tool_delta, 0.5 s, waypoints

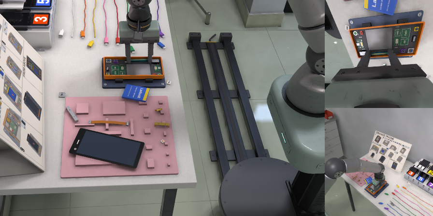R 3 888 1046, 5 100 0, -99 5 -9, 52. Camera 918, 6 72 69, 100 -8 0

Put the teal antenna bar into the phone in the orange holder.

R500500500500499499503
